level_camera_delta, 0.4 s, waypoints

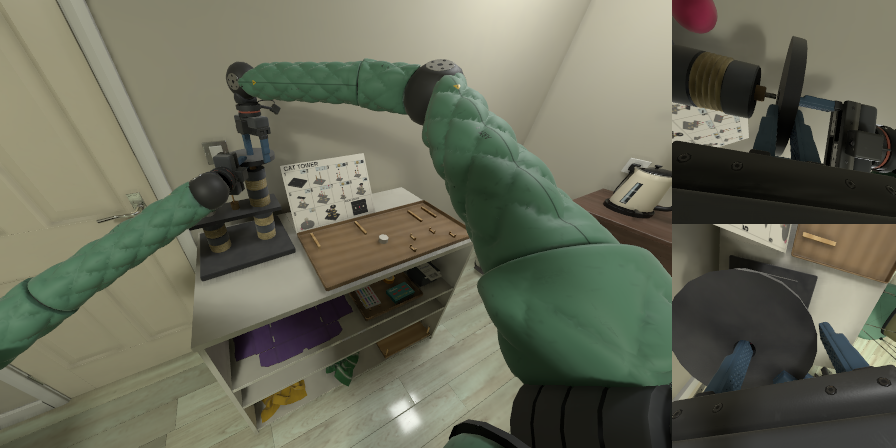R -255 237 734, 0 100 0, 79 0 -61, 78. L -295 248 699, 6 1 100, 0 -100 1, 15. Base. Head -22 34. Camera 1468, 0 57 82, 100 0 0

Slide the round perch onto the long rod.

R500467500 L500502500501500500485 B500500500 E501500
